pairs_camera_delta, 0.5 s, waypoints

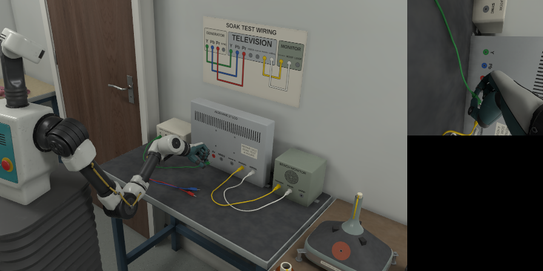R 19 128 1683, 74 65 17, 16 -42 90, 0, tips 18 35 105, 19 55 108, 6 45 62, -10 43 56, -23 43 51. Base. Camera 1703, 0 -90 -44

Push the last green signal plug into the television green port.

position x=-36 y=-23 z=+8 rotation rx=-2.6 ry=-22.4 rz=-4.1 thumb thumb_x=+1 thumb_y=+13 thumb_z=-7 index index_x=+4 index_y=-16 index_z=-11 middle middle_x=+0 middle_y=+0 middle_z=+0 ring ring_x=+0 ring_y=+0 ring_z=+0 little little_x=+1 little_y=-1 little_z=+0
